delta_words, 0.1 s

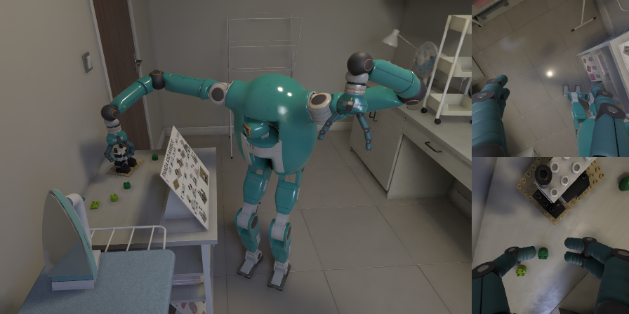R -541 758 1325, 4 100 2, 82 -5 57, 39, tips 0 -29 129, 12 27 131, -12 27 131. L 340 466 923, -10 98 -20, -89 0 46, 126, tips 0 75 145, 12 -74 147, -12 -74 147. Base. Camera 1618, 0 49 87, 100 1 0

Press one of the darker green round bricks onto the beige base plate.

R right 14 down 34 near 38 tipnear 1 ccw 2 tipleft 1 open 1t500500500i500500500m500500500 L right 0 B500500500
